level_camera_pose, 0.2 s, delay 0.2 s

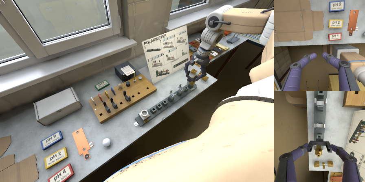R 326 485 509, 0 100 0, -58 0 82, 56, tips 0 -36 145, 0 36 146. L -418 401 -55, 1 100 -1, 82 0 58, 14, tips 0 16 146, 0 -15 147. Base. Head -35 51. Camera 649, 0 78 62, 100 0 0
R582621377500600500442500582056t500500500i500500500 L396600236501600499582500558014t500500500i500500500 B500500500 E500500

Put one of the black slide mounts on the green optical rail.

R583631377500600500442500582041t500523494i500466490 L395600236501600499582500558015
